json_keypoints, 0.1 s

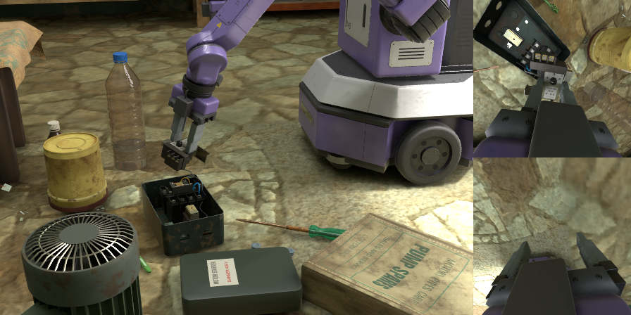R 477 -178 283, 0 0 -100, 0 -100 0, 94. L 601 290 176, 27 -12 -96, 69 -67 28, 35. Camera 619 1444 661, -11 -90 -42, -99 12 -1
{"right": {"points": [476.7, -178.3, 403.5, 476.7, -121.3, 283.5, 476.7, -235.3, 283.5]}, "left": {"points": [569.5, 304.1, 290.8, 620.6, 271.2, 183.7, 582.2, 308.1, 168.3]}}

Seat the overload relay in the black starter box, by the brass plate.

{"left": {"points": [579.8, 354.1, 293.0, 637.7, 337.3, 186.8, 597.7, 353.0, 172.2]}}
